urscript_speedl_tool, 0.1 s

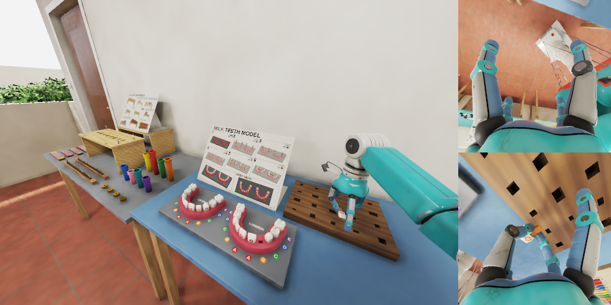R 356 355 375, -1 100 0, 91 1 -41, 5, tips 0 -9 124, 79 0 120, 0 9 124, -79 0 121. L -230 -115 142, 0 100 0, 88 0 48, 126, tips 0 73 123, 73 0 123, 0 -73 123, -73 0 123. Base. Head -29 23. Camera 1249, 0 39 92, 100 0 0

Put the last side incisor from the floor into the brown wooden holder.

speedl(in_tool([0.079, 0.080, 0.051, -0.01, 0.04, 0.42]), a=5) # right
rq_move(255) # right
set_thumb([0.000, 0.000, 0.000]) # right
set_index([0.000, 0.000, 0.000]) # right
set_middle([0.000, 0.000, 0.000]) # right
set_ring([0.000, 0.000, 0.000]) # right
speedl(in_tool([0.000, 0.000, 0.000, 0.00, 0.00, 0.00]), a=5) # left
rq_move(0) # left
set_thumb([0.000, 0.000, 0.000]) # left
set_index([0.000, 0.000, 0.000]) # left
set_middle([0.000, 0.000, 0.000]) # left
set_ring([0.000, 0.000, 0.000]) # left
set_base([0.000, 0.000, 0.00])
set_head([0.00, 0.00])
